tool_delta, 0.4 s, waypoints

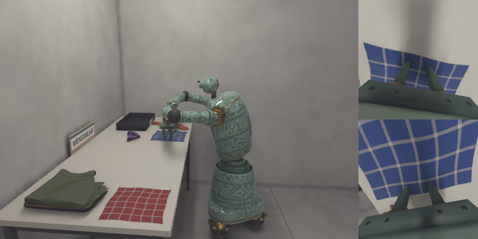R -58 636 2109, 0 100 -1, -99 0 14, 46. L -91 637 1904, 1 100 -1, -99 1 15, 44. Base. Camera 1436, 0 25 97, 100 0 0

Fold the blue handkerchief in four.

R500501506 L500500505 B500500500
